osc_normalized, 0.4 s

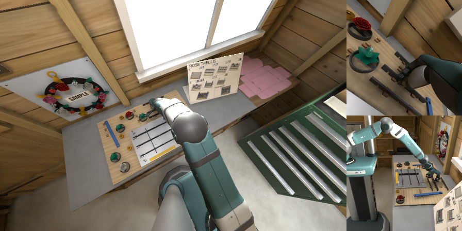R 45 684 834, 2 0 -100, -2 100 0, 0, tips 15 42 124, 24 55 126, 7 55 126. Base. Head 63 63. Camera -31 230 1585, 21 41 -89, 89 -45 0

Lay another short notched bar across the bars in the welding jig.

[0.000, -0.002, 0.035, 0.000, 0.000, 0.000, 1.00, 0.000, 0.000, 0.000, 0.000, 0.000, 0.000, 0.000, 0.000, 0.000, 0.000, 0.000, 0.000, 0.000, 0.000]
